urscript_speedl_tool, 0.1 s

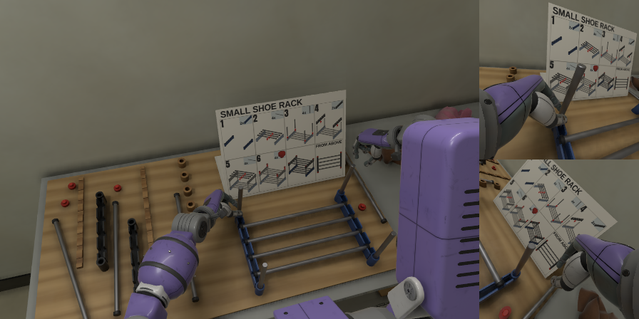R 404 825 685, 0 100 0, -64 0 76, 11, tips 15 29 124, 15 65 126, 7 43 74, -10 40 66. L 22 898 544, 69 71 16, 26 -3 -97, 3, tips 15 -33 125, 16 -57 126, 6 -44 67, -10 -40 58. Base. Camera 982, 2 77 63, 100 -3 0

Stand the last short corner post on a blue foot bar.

speedl(in_tool([0.000, 0.000, 0.000, 0.00, 0.00, 0.00]), a=5) # right
rq_move(227) # right
set_thumb([0.000, 0.000, 0.000]) # right
set_index([0.000, 0.000, 0.000]) # right
set_middle([0.000, 0.000, 0.000]) # right
set_ring([0.000, 0.000, 0.000]) # right
speedl(in_tool([0.000, 0.000, 0.000, 0.00, 0.00, 0.00]), a=5) # left
rq_move(244) # left
set_thumb([0.000, 0.017, 0.000]) # left
set_index([-0.001, -0.014, 0.001]) # left
set_middle([0.000, 0.000, 0.000]) # left
set_ring([0.000, 0.000, 0.000]) # left
set_base([0.000, 0.000, 0.00])
